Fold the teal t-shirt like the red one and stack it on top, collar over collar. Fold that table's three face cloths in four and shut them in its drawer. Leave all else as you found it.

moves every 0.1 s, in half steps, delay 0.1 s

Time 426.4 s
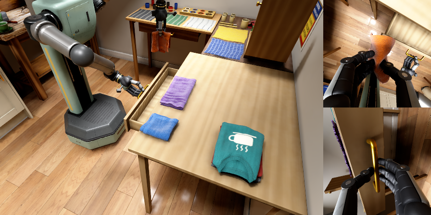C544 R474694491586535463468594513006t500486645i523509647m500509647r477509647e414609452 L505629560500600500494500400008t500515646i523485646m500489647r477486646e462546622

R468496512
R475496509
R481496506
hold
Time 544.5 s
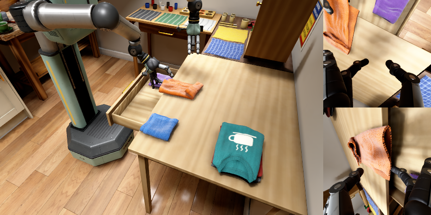C544 R512663482573564475442576529065t500458645i523603629m500540647r477601631e450565445 L551638521503598480506520598040t500530645i523399631m500472647r477398629e495547586

R508492494
R507494495
R505496496
hold
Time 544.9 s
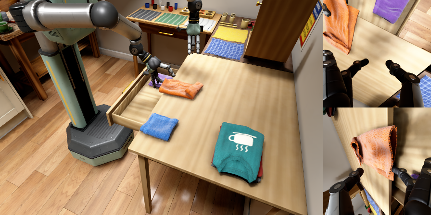C544 R514661481573564475442576529065t500458645i523603629m500541647r477601631e449564444 L551638521503598480506520598040t500530645i523399631m500472647r477398629e495547586

hold
hold
R496500500t500503500m500496500r500502498
R494502502t500505500m500495500
R493504503m500495500
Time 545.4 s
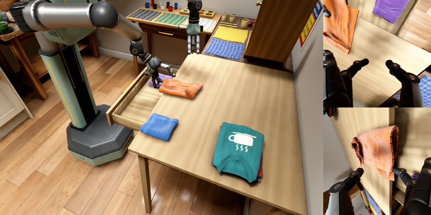C544 R514661480573564475442576529063t500459645i523603629m500539647r477600631e449564444 L551638521503598480506520598040t500530645i523399631m500472647r477398629e495547586

R494502501t500505500m500495500
R494502501t500505500m500495500
R494502501t500505500m500495500
R494504501t500505500m500495500
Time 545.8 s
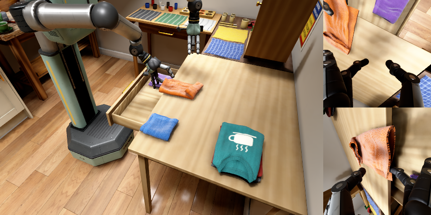C544 R513662481573564475442576529052t500464645i523603629m500534647r477600632e449564445 L551638521503598480506520598040t500530645i523399631m500472647r477398629e495547586

R494502501t500505500m500495500
R494502501t500505500m500495500
R493502503t500505500m500495500
R494504501t500505500m500495500
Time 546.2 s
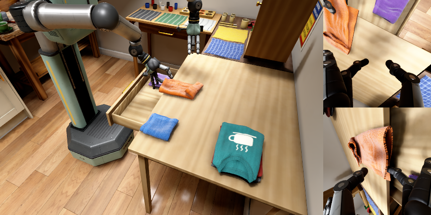C544 R513663481573564475442576529042t500469645i523603629m500528647r477600632e450565445 L551638521503598480506520598040t500530645i523399631m500472647r477398629e495547586

R494504501t500506500m500495500
R494502501t500506500m500495500
R494502502t500506500m500495500
R494502502t500506500m500495500
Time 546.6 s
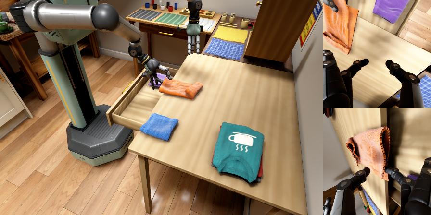C544 R512664482573564475442576529030t500475645i523603629m500523647r477600632e450566445 L551638521503598480506520598040t500530645i523399631m500472647r477398629e495547586

R494504501t500506500m500495500
R492504501t500506500m500495500
R492502501t500506500m500495500
R494502501t500506500m500495500
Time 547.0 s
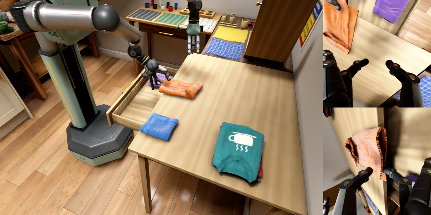C544 R511665482573564475442576529018t500481645i523603629m500517647r477600632e450567446 L551638521503598480506520598040t500530645i523399631m500472647r477398629e495547586

R494502501t500506500m500495500
R494502501t500506500m500494500
R494502502t500506500m500494500
R494504502t500506500m500494500
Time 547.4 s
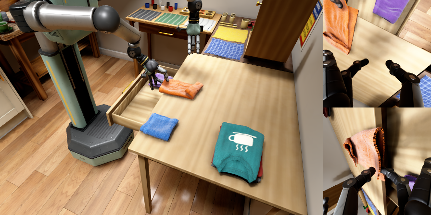C544 R510666482573564475442576529006t500488645i523603629m500511647r477600632e450568446 L551638521503598480506520598040t500530645i523399631m500472647r477398629e495547586

R494504501t500506500m500494500
Rt500506499m500493499
Rt500507499m500495499
Rt500511495i500498502m500484493r500501499
Rt500520490i500495504m500471484r500498501
